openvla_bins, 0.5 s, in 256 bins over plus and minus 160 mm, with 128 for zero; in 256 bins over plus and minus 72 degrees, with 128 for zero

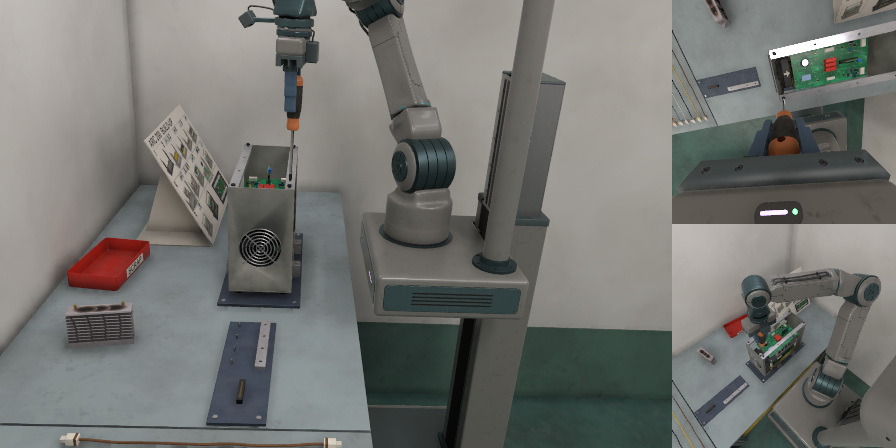R -82 -226 1138, -6 92 38, 8 -37 92, 32. Base. Camera 639, 6 -92 -38

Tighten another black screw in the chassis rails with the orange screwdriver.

128 128 128 133 47 95 53 128 128 128
